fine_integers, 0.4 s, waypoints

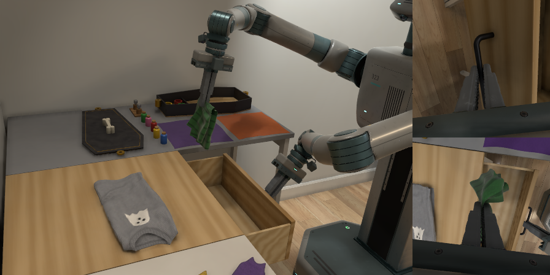R 726 -194 985, 17 0 -99, -99 -1 -17, 3. L 541 -40 661, 62 1 -78, 78 2 62, 10. Base. Camera 1216 924 1423, -38 -83 -42, -92 39 6
72604,-19414,98518,-21415,21198,-1827,298,54065,-4014,66051,18162,18555,6402,982,0,0,0

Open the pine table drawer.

72571,-19314,98543,-21481,21158,-1865,0,52173,-4069,66066,18234,18580,6454,0,-3,7,0
